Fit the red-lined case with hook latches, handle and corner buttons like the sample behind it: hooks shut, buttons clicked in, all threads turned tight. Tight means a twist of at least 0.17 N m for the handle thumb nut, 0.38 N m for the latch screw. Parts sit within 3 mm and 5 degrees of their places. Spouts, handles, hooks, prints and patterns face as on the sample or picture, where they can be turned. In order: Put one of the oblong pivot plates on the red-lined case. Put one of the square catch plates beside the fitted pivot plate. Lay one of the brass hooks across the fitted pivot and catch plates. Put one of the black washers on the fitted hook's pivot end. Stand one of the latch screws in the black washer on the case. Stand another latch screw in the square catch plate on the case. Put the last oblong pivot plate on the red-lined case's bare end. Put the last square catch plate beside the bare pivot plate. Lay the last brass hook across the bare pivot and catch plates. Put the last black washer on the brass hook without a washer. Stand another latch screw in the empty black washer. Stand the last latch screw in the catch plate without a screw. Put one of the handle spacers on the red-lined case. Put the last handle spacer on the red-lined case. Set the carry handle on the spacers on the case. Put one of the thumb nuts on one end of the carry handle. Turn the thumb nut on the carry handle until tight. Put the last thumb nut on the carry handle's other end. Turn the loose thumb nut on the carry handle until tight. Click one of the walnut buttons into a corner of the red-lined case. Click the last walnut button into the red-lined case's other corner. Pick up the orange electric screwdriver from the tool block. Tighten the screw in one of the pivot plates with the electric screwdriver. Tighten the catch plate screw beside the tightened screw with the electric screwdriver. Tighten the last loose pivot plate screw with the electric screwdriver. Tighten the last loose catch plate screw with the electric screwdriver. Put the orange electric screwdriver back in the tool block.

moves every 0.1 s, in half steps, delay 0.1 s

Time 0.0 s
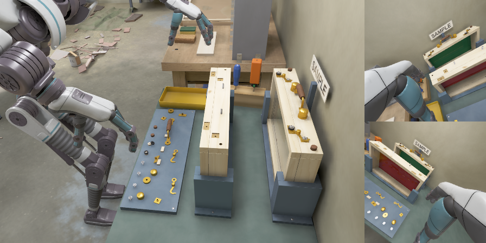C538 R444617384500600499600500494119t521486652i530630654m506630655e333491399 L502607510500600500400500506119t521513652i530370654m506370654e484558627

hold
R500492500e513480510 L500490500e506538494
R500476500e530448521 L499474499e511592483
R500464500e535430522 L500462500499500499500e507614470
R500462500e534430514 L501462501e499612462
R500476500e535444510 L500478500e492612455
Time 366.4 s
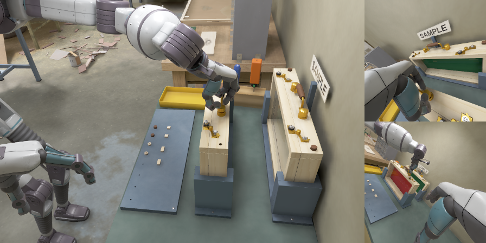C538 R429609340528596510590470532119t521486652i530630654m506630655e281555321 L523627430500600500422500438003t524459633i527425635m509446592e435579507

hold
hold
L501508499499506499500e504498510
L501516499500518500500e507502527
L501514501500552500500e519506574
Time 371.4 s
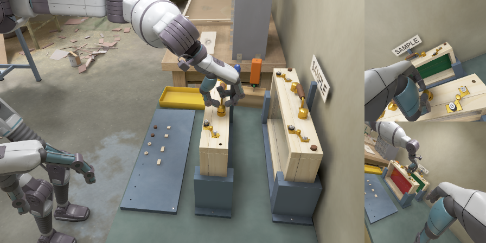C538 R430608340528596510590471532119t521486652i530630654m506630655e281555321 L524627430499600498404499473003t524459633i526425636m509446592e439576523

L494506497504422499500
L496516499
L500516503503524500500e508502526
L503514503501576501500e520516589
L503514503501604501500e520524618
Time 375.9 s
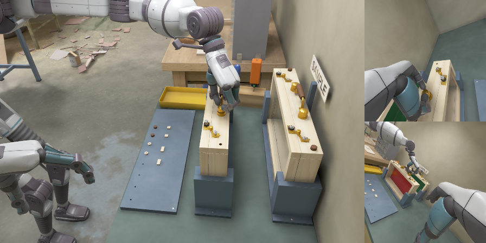C538 R429609340528596510590470532119t521486652i530630654m506630655e281555321 L524627430500600500445500584003t524459634i526425636m509446592e440580539

L500498500500440500500i500500499
L497500500500430500500t501499499
L497500500501426499500
L497502500500422497500t501501499
L499500499500416497500e500482455
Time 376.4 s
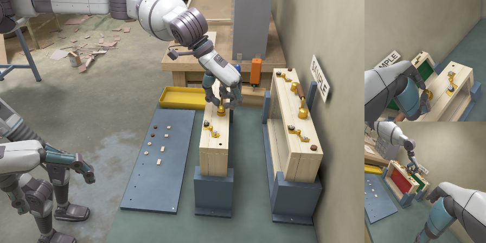C538 R429608340528595510590470532119t521486652i530630654m506630655e281555321 L524627430500600500406500535002t524458633i526425635m509446592e440577538

L497502500501404499500
L496500499501396499500e490484398
L496500496503392500500
L496502496503406500500
L494514497503446500500
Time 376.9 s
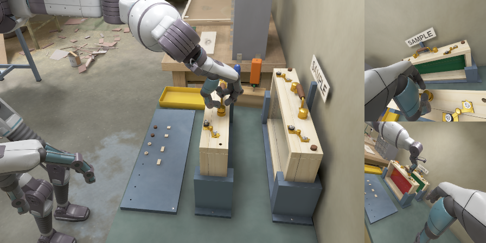C538 R429608340528596510590470532119t521486652i530630654m506630655e281555321 L523627430500600498415499448003t524459633i526425635m509446592e437574514

L497516500504500499500
L501514501504558501500
L503514503503596503500
L503514503500610503500
L503514503500606503500e512516606
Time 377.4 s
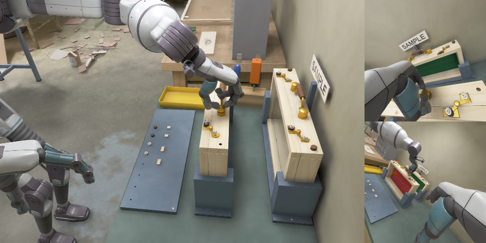C538 R429608340528595510590470532119t521486652i530630654m506630655e281555321 L524628430500600500400500496004t525459633i527425635m509446592e439577529

L504512501499596501500i500500501e506514578
L504512501499586501500e501518552
L504512501499580501500t500498502e498520533
L504512499499576501500i500500502e498522513
L504512499499572501500t499498501e499522496
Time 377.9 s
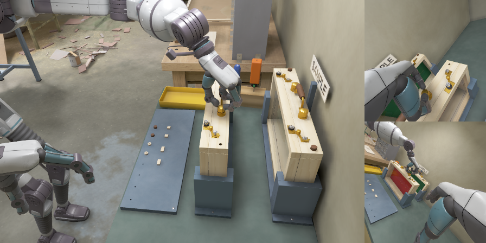C538 R429608340528595510590470532119t521486652i530630654m506630655e281555321 L524628430501600501431500572003t525459634i527425635m509446592e440580540

L504510499499562501500
L506504500500538503500
L506498500500506503500
L503498500499468501500i499500500
L499498501499442499500i500500499e501496518
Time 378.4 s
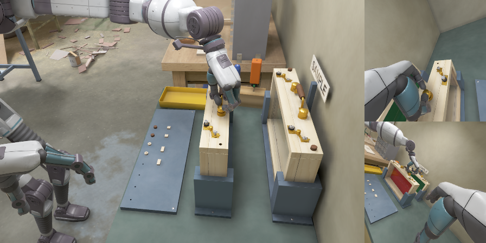C538 R430609340528596510590470532119t521486652i530630654m506630655e281555321 L525627430500600501440499580003t523459634i527425636m509446592e440581539

L497498503499432499500t500498500
L497500500500426500500t500500499
L499502499501422499500
L499500499501418499500t501501500e500482458
L497500500501408499500t501501500
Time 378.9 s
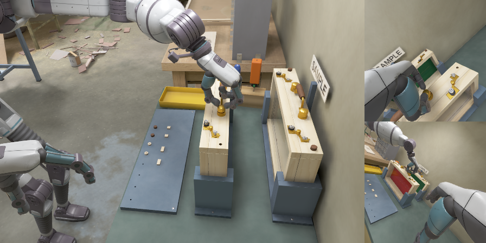C538 R430609340528596510590470532119t521486652i530630654m506630655e281555321 L524627430499600499401500514002t524458633i527425636m509446592e440579536

L496500499501396499500
L496500496501390499500e483486377
L496502496503400500500e476474372
L496508496504440499500
L497514500504488499500
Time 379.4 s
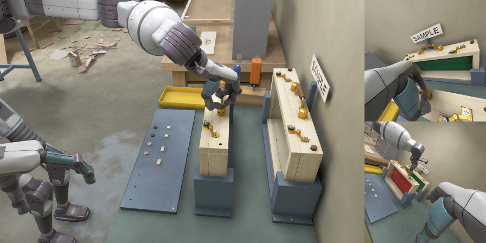C538 R429609340528596510590470532119t521486652i530630654m506630655e281555321 L523628430501600498418500443003t524459633i527425635m509446592e436575511

L501514504503546500500
L503514506503590503500e523508609
L504514504501608504500e520508620
L503514503500608503500t499499501e513514608
L504512501499598501500e505518588
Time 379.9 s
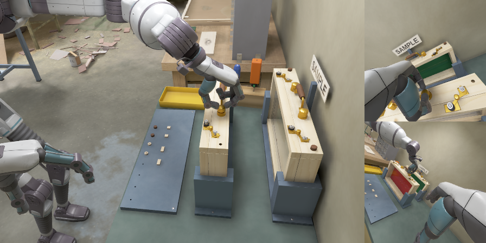C538 R429608340528595510590470532119t521486652i530630654m506630655e281555321 L524628430501600501401500511004t525460633i527425635m509446592e440576533

L504512501499588501500i499500501e501520561
L504512501500582503500t499499501e498522535
L504512501500576503500e498522516
L506512500497572503500e497522500
L506512500499566501500
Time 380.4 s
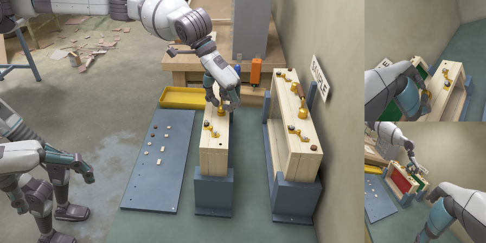C538 R429608340528595510590470532119t521486652i530630654m506630655e281555321 L524628430501600501438500578003t524460633i527425635m509446592e440580540

L506504500499542501500t499498500
L506498500499512501500i499499501
L504496501499476501500
L501498501500446500500t499498500i500500499e501496518
L499498501500432500500i500500499
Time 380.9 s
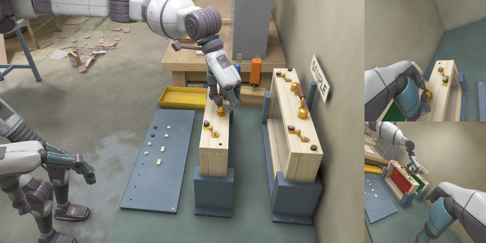C538 R430609340528596510590470532119t521486652i530630654m506630655e281555321 L524627430500600500427499569002t523458633i526424635m509446592e440580540

L497500500499428499500t501500500
L497498500500424497500t501501500
L497502500501418499500e499482462
L499502499501408499500
L499500499501400499500e492484409
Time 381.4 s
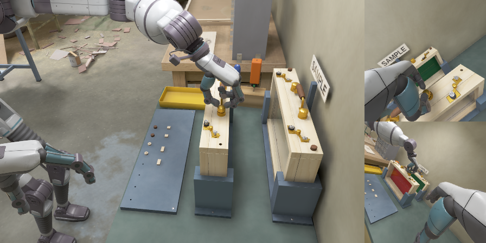C538 R430608340528596510590470532119t521486652i530630654m506630655e281555321 L524627430500600499400500499003t524458633i526424635m509446592e440577533

L496502499503392500500
L494500497503394500500e476480367
L493510496503430500500
L499514499504478499500
L501514504503536500500e512502541
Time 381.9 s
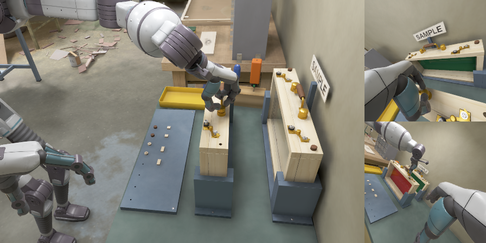C538 R429609339528595511590470532119t521486652i530630654m506630655e281555321 L523628430501600499418500443003t524459633i527424634m509446593e436575511

L504514504501584501500e523504603
L504514504501606501500t501500501i500501501e522510622
L504512504500608503500e513514610
L504512501500600503500i500500502e506520586
L504512501500590503500e502520562
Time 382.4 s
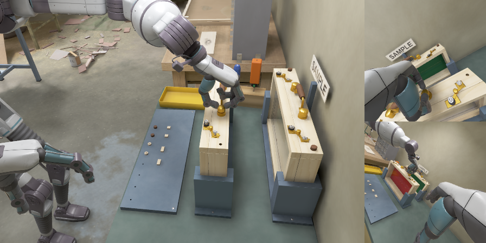C538 R429608340528595510590470532119t521486652i530630654m506630655e281555321 L524628430501600501403500524004t525460633i527425635m509446592e440576536

L504514501499582501500e501522541
L504514501499576501500e498522521
L504514501499574501500t499498501e499522504
L506512500499570501500
L504506499499548501500
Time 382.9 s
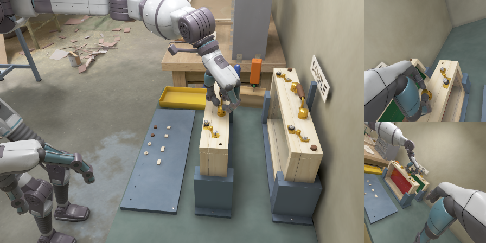C538 R429608340528595510590470532119t521486652i530630654m506630655e281555321 L524628430501600501441500581003t524460634i527425635m509446592e440580540

L506498500t499498500i499499501
L504498501500482503500
L501498501499450501500e501496516
L499498501499434499500i500500499
L497500500500428500500
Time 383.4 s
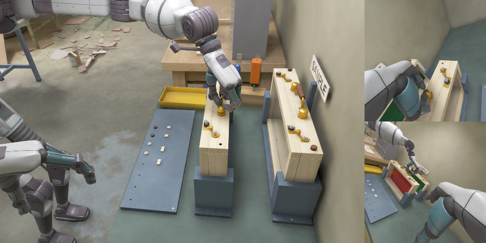C538 R430608340528596510590470532119t521486652i530630654m506630655e281555321 L524627430500600500425500566002t523458634i526424636m509446593e440580541

L496500499500424500500
L497502497501420499500t501501500
L500502500501412499500e498480443
L499500499501402499500
L496498499501394499500
